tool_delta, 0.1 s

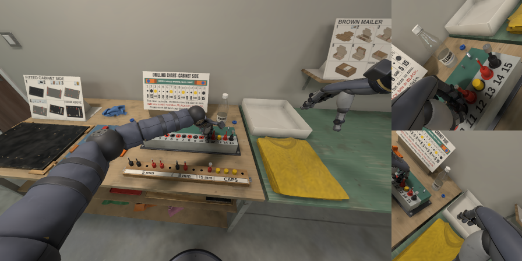R 398 244 348, 0 100 0, -18 0 98, 96, tips 15 -12 123, 21 106 124, 4 106 125, -13 107 122, -28 104 102. L 61 490 512, 0 100 0, -45 0 -89, 9, tips 16 -35 124, 24 -61 126, 4 -56 125, -13 -52 122, -27 -54 110. Base. Camera 581, 0 66 75, 100 0 0

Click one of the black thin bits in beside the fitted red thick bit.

R499500501t500500500 L503498499500500500502t500502500i501498500m500498500r500498500l500498500 B500500500
